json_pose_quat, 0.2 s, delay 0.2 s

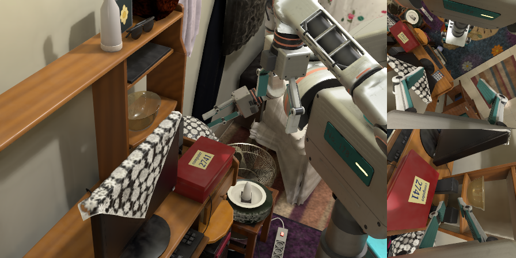R 255 -605 248, 87 -10 -48, 48 -5 88, 39. L 342 -28 678, 0 0 -100, 0 100 0, 144. Camera 856 790 1307, -29 -75 -59, -95 32 5
{"right": {"position": [0.255, -0.605, 0.248], "rotation": [0.381, 0.641, 0.574, 0.338], "gripper": 0.039}, "left": {"position": [0.342, -0.028, 0.678], "rotation": [0.000, -0.001, 1.000, -0.001], "gripper": 0.144}}

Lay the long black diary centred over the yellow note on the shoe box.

{"right": {"position": [0.324, -0.651, 0.340], "rotation": [0.438, 0.615, 0.536, 0.378], "gripper": 0.051}}
